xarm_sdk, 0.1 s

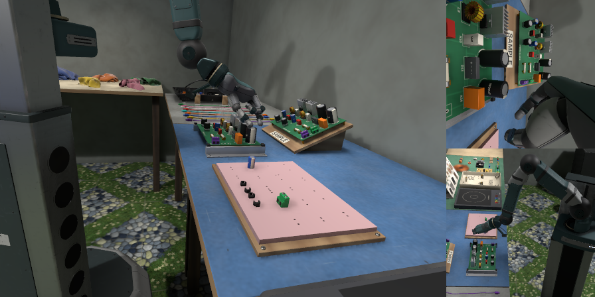R 76 -563 896, -47 -51 -72, 71 -70 3, 10, tips 15 29 125, 15 64 125, 6 43 75. Base. Camera -587 -563 1044, 94 11 -33, 14 -99 8
arm.set_servo_cartesian([76.1, -562.6, 896.2, 177.4, 43.6, 43.6])
arm.set_gripper_position(86)
arm.move_thumb(15.0, 29.1, 124.6)
arm.move_index(15.4, 64.3, 125.2)
arm.move_middle(6.2, 43.3, 74.7)
base.move(0.0, 0.0, 0.0)

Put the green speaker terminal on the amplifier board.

arm.set_servo_cartesian([76.3, -562.6, 896.3, 177.4, 43.6, 43.6])
arm.set_gripper_position(87)
arm.move_thumb(15.0, 29.6, 123.9)
arm.move_index(15.4, 64.7, 125.4)
arm.move_middle(6.1, 43.3, 74.7)
base.move(0.0, 0.0, -6.9)
